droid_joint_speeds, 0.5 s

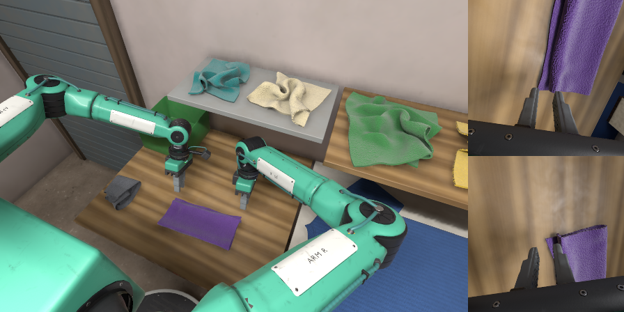R joints 76 36 -97 95 -89 87 -37, 526 -178 69, -30 -4 -95, -95 -10 30, 20. L joints 82 24 -107 93 104 -76 -19, 495 59 71, -38 -5 -93, -92 -9 38, 20. Torso joints 690. Base. Camera 119 -328 808, 60 27 -75, 41 -91 -1

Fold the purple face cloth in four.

[0.01, 0.01, 0.00, 0.09, -0.06, -0.02, -0.05, 0.79, 0.04, 0.07, -0.01, 0.11, -0.09, 0.04, 0.03, 0.81, 0.000, 0.000, 0.000, 0.000]
